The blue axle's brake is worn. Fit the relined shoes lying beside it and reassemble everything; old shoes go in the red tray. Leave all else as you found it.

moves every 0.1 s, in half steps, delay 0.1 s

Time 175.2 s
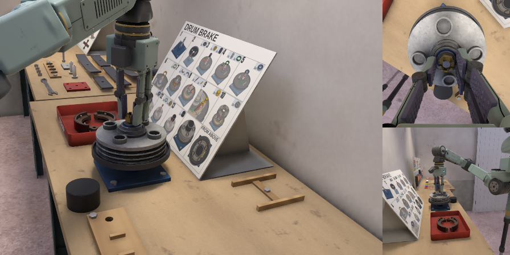C523 R471569431500600500595500469029e434532352

R500500500500378500500e500500500
R500500500500380500500e500502500
R500500500500380500500e500500500
R500500500500378500500e497492501
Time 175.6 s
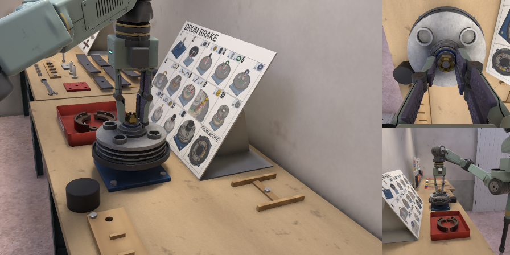C523 R471569431500600500584501554029e434532352

R500500500500380500500e498498499
R500500500500376500500e498500499
R500500500500378500500e502502501
R500500500500388500480e498498499
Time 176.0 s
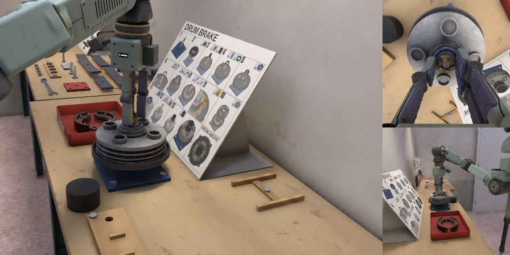C523 R471569431500600500523500597029e434532353

R500500500500428500500
R500500500500472500500
hold
R500500500
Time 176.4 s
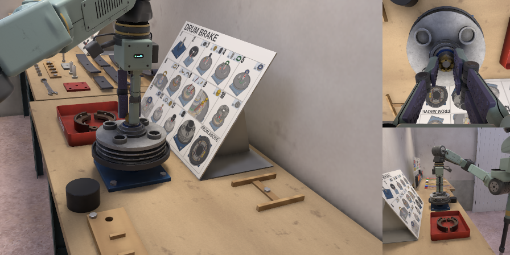C523 R471569431500600499459501591022e434532353

hold
R500500500500508500500
R500500500500548500500
R500500500500592500500e475456499
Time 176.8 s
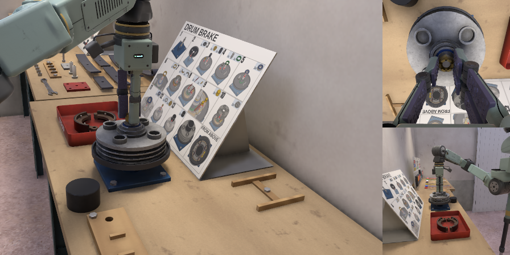C523 R471569431500600499461501592021e434532353

R500500500500618500500
R500500500500620500500e483470501
R500500500500620500500e496494500
R500500500500620500500e498498499
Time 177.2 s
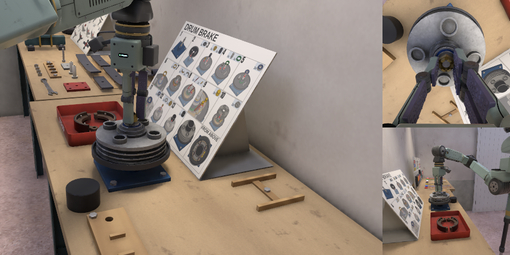C523 R471569431500600500524500597021e430524353

R500500500500622500500e500500500
R500500500500622500500e500498500
R500500500500620500500e500500500
R500500500500624500500e500500500
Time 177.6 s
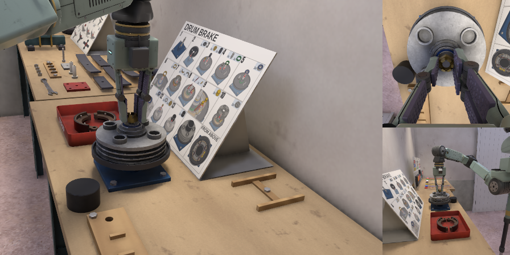C523 R471569431500600500593500536021e430524352

R502500501500620500500e497496501
R502500501500622500500e500500500
R502500501500622500500e504508500
R502500501500622500500e500498500
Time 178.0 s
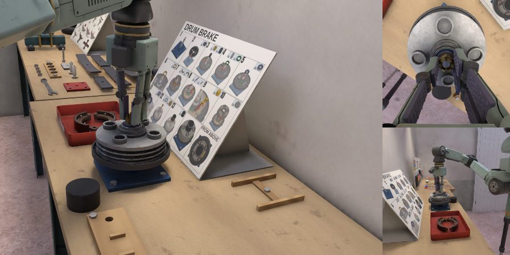C523 R471569431500600500587500451021e429523352

R502500501500622500500e500498500
R502500501500622500500e503504499
R502500501500622500500e497498501
R502500501500622500500e499498502
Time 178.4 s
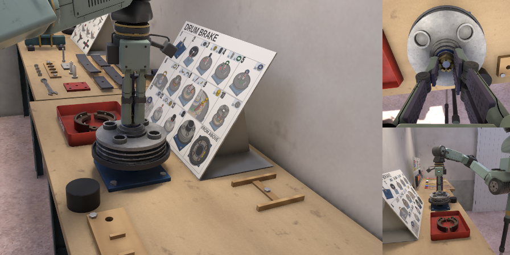C523 R471569431500600500530500405021e430524352

R502500501500622500500e500500500
R502500501500622500500e500498500
R502500501500622500500e503504499
R502500501500622500500e497494501
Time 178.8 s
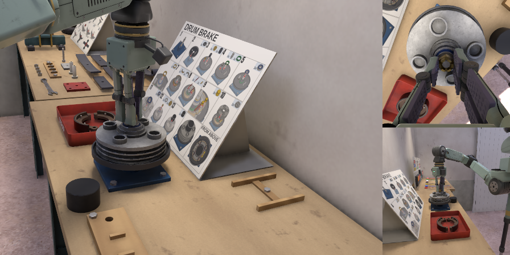C523 R471569431500600500437500422021e429523352

R502500501500622500500e497494501
R502500501500614500500e491482504
R502500501500578500500
R502500501500536500510
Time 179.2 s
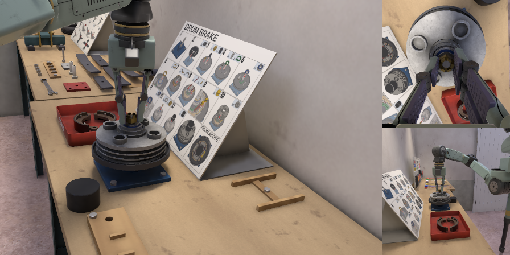C523 R471569431500600500400500496021e429522353

R502500501500510500508
R500500500500502500500
hold
hold
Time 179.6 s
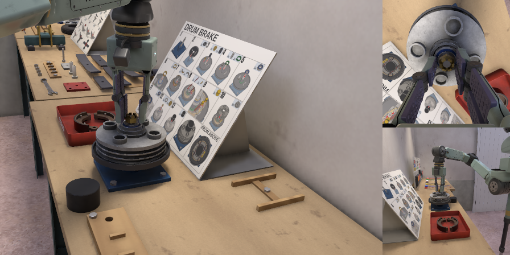C523 R471569431500600500401500512029e427520353

hold
R500500500500452500500
R500500500500402500500
R502500501500378500500e535562493
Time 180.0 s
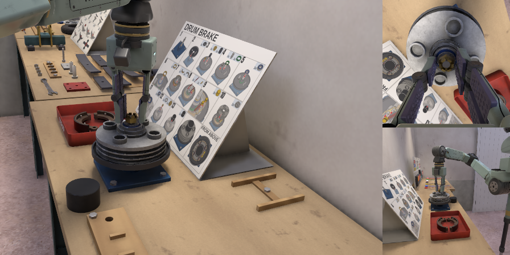C523 R471569431500600500400500501029e428521353

R500502500500380500500
R500502500500378500500e519534500
R500500500500380500500e509516501
R500500500500380500500e500500500
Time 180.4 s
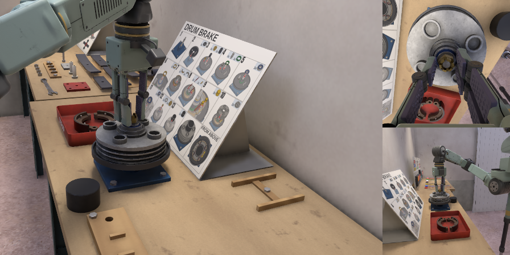C523 R471569431500600500436500424029e434532352

R500500500500378500500e500502500
R500500500500380500500e500500500
R500500500501378498500e501498503
R500500500501378498500e498498499
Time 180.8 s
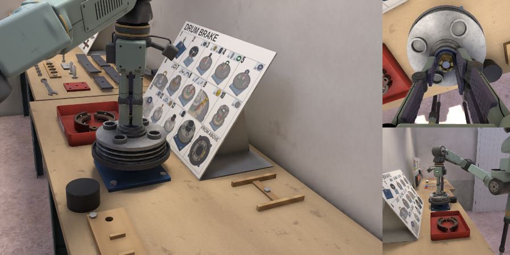C523 R471569431500600500517500401029e434532352

R500500500500380500500e497496498
R500500500500378500500e499496502
R500500500500378500500e502502501
R500500500500376500500e500500500
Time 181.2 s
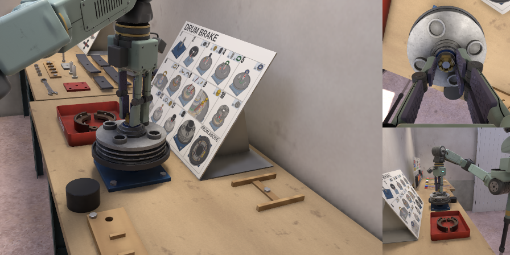C523 R471569431500600500586500449029e434532352

R500500500500376500500e505504503
R500500500500376500500e500498500
R500500500500378500500e502502501
R500500500500378500500e500500500
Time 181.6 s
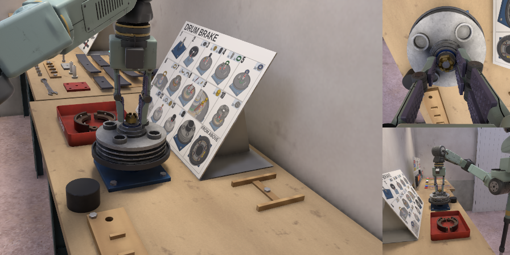C523 R471569431500600500594500534029e434532352

R500500500500380500500e498498499
R500500500500378500500e498498499
R500500500500380500500e497496498
R500500500500380500500e498496499
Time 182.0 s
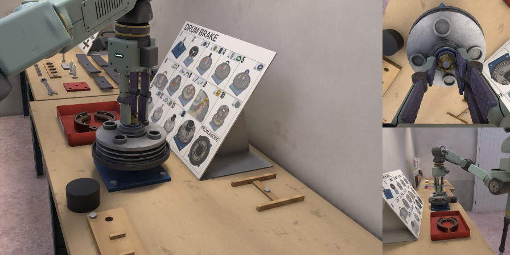C523 R471569431500600500534500594029e434532352

R500500500500386500480e498498499
R500500500500426500500
hold
hold
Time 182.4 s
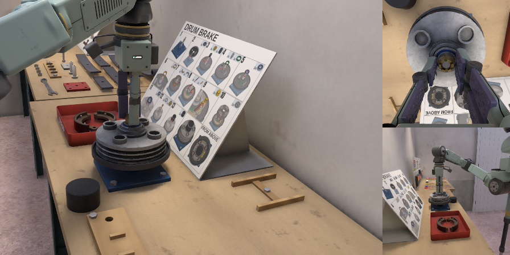C523 R471569431500600500461500592025e434532352

R500500500500500500500
hold
R500500500500508500500
R500500500500548500500
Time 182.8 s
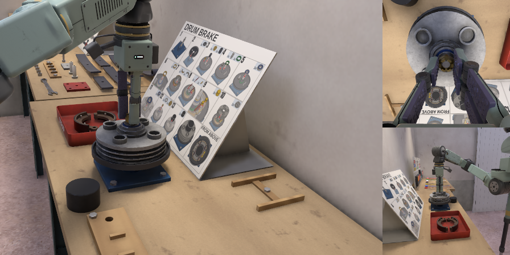C523 R471569431500600500459500591021e434532352

R500500500500592500500e475454499
R500500500500616500500
R500500500500622500500e483470501
R500500500500620500500e496494502
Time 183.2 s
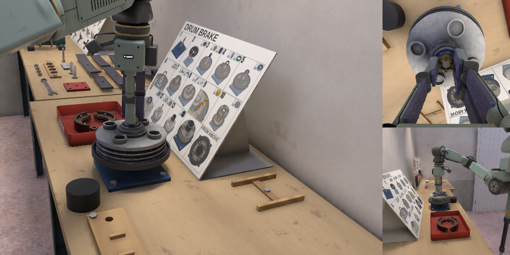C523 R471569431500600500513500599021e430525352

R500500500500620500500e497496501
R500500500500622500500e500500500
R500500500500620500500e500500500
R500500500500622500500e500500500
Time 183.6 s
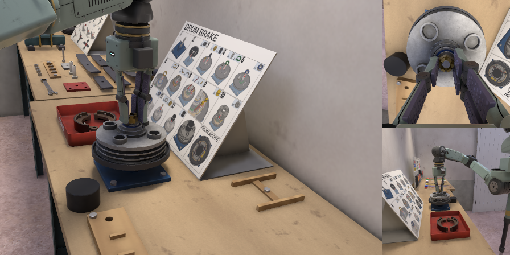C523 R471569431500600500584500555021e430524352

R500500500500622500500e504506500
R502500501500622500500e500498500
R502500501500624500500e499498502
R502500501500620500500e502504501
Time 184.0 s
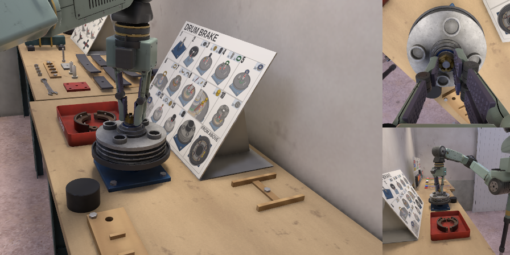C523 R471570431500600500596500471021e430524352

R502500501500622500500e497496501
R502500501500622500500e500498500
R502500501500622500500e503504499
R502500501500622500500e501502498
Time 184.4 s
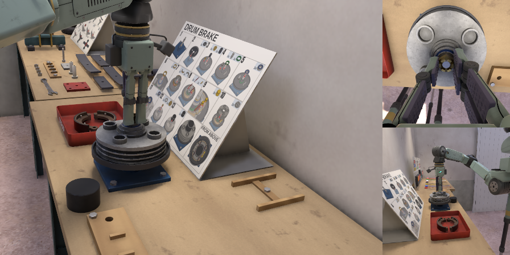C523 R471570431500600500540500408021e429524352

R502500501500620500500e503504499
R502500501500622500500e500500500
R502500501500622500500e497496501
R502500501500622500500e500500500
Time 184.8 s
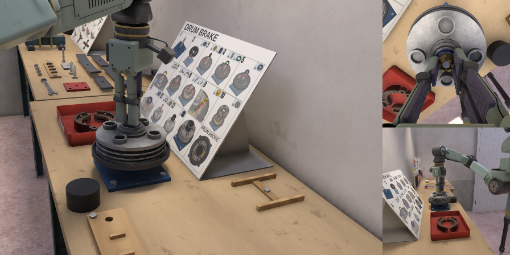C523 R471570431500600500456500410021e430524352

R502500501500620500500e494490501
R502500501500624500500e497494501
R502500501500614500500e492484502
R502500501500578500500
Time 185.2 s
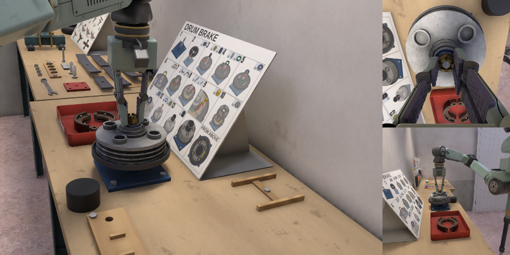C523 R471570431500600500406500465021e429523352

R500500500500534500510
R500500500500510500508
hold
hold
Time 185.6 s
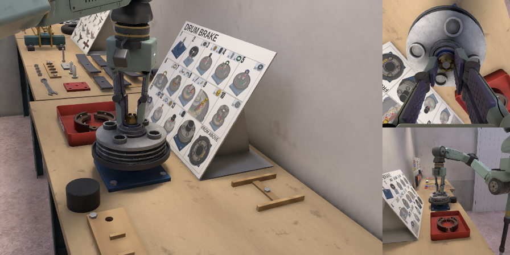C523 R471570431500600500401500512027e427520353

hold
hold
R500500500500452500500
R500500500500402500500
R502500501500380500500e534560495
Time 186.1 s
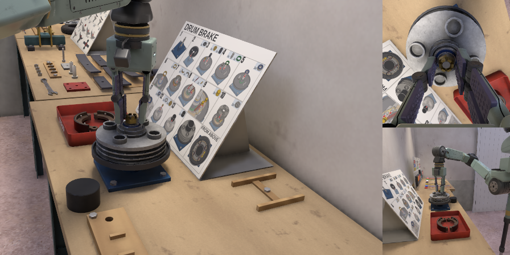C523 R471570431500600500400500500029e428521353

R500500500500376500500
R500500500500376500500e519534500
R500502500500378500500e509518501
R500500500500380500500e500500500
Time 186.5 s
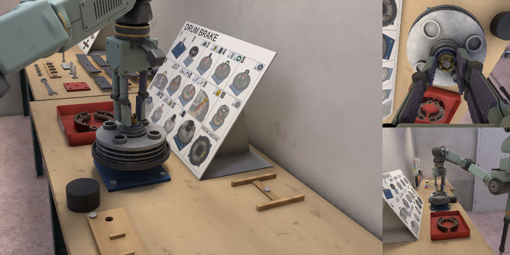C523 R471570431500600500436500424029e434532352

R500500500500376500500e500500500
R500500500501376498500e500500500
R500500500501378498500e500500500
R500500500500378500500e500500500
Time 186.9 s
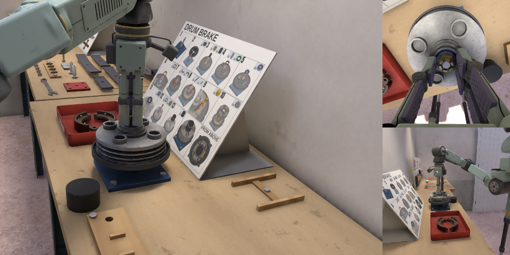C523 R471570431500600500506500400029e434532352

R500500500500378500500e497494501
R500502500500378500500e499496502
R500500500500378500500e502502501
R500500500500376500500e500500500
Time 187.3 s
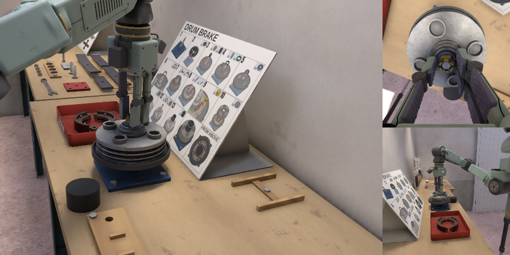C523 R471570431500600500586500449029e434532352

R500500500500376500500e503504499
R500500500500376500500e498496499
R500500500500380500500e500500500
R500500500500378500500e500502500
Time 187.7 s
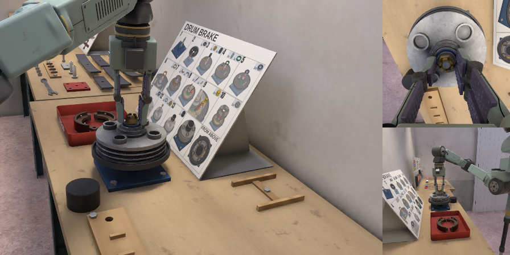C523 R471570431500600500597500524029e434532352

R500498500500378500500e500500500
R500500500500376500500e503504499
R500500500500380500500e498498499
R500500500500380500500e496492500
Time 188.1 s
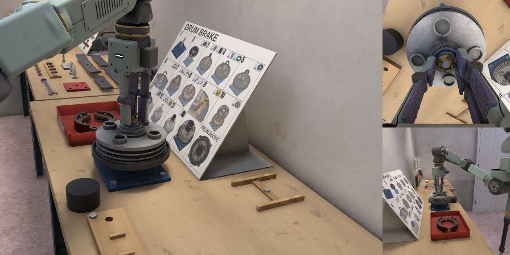C523 R471570431500600499533501595029e435533352

R500500500500388500480e497494501
R500500500500426500500
R500502500500470500500
hold
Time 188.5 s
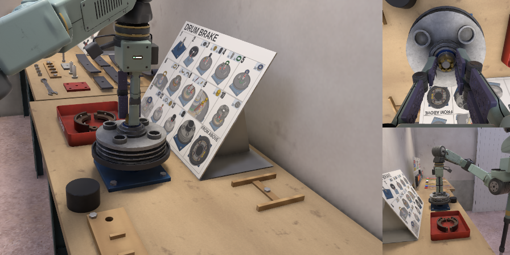C523 R471570431500600499464501593028e434532352

hold
hold
R500500500500508500500
R500500500500548500500e487476499
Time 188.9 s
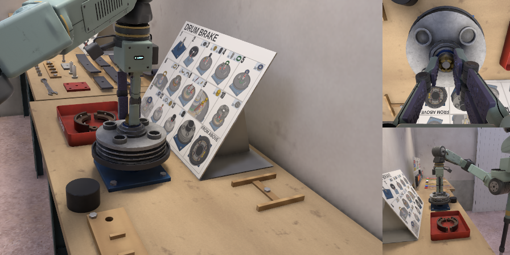C523 R471570431500600499459501591021e434532352

R500500500500592500500
R500500500500618500500
R500500500500624500500e482468503
R500500500500624500500e493488500
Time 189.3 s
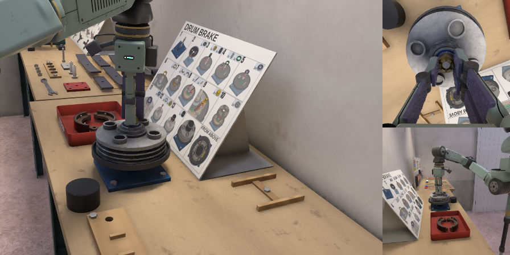C523 R471570431500600500500500600021e431526352

R500500500500620500500e498498499
R500500500500622500500e503504499
R500500500500620500500e500500500
R500500500500624500500e499498502
